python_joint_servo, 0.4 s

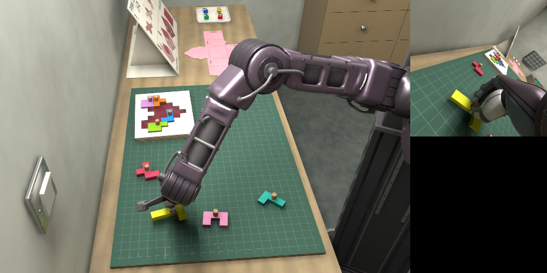R joints -54 137 -7 79 119 -66 142, 375 -527 55, 0 0 -100, -77 -64 0, 7, tips 12 28 104, 20 46 105, 5 48 105, -9 34 54, -18 33 48. Torso joints 618. Base. Camera 859 -208 788, -67 -32 -67, -42 91 -1
arm.servo_j([-0.945, 2.384, -0.128, 1.379, 2.069, -1.152, 2.482])
arm.gripper.move(0.007)
arm.move_thumb(0.012, 0.028, 0.104)
arm.move_index(0.020, 0.046, 0.105)
arm.move_middle(0.005, 0.048, 0.105)
arm.move_ring(-0.009, 0.034, 0.054)
arm.move_little(-0.018, 0.033, 0.048)
torso.move(0.618)
base.move(0.000, 0.000, 0.000)

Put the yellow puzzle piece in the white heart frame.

arm.servo_j([-0.572, 2.303, -0.442, 1.657, 1.765, -0.987, 2.376])
arm.gripper.move(0.000)
arm.move_thumb(0.013, 0.032, 0.104)
arm.move_index(0.019, 0.044, 0.105)
arm.move_middle(0.005, 0.047, 0.105)
arm.move_ring(-0.009, 0.034, 0.052)
arm.move_little(-0.018, 0.033, 0.047)
